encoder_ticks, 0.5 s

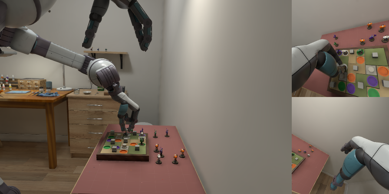R joints 83 43 -27 123 54 -114 45, 653 -234 1214, 0 0 -100, 100 0 0, 119, tips 21 -14 152, 30 130 154, 6 130 155. L joints 86 46 -81 116 41 -91 101, 652 139 855, -12 -13 -98, -85 -50 17, 0, tips 21 -45 153, 24 -74 155, 9 -55 88. Torso joints 473. Base. Camera 726 -764 1181, 1 98 -19, 100 -1 3
2991,2540,1743,3448,2661,749,2565,119,21,-14,152,30,130,154,6,130,155,3027,2566,1129,3372,2513,1007,3198,0,21,-45,153,24,-74,155,9,-55,88,473,0,0,2048

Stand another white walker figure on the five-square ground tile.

2991,2540,1743,3448,2661,749,2565,119,21,-14,152,30,130,154,6,130,155,3022,2563,1126,3364,2506,1010,3199,0,21,-47,153,24,-71,154,9,-55,89,473,0,0,2048
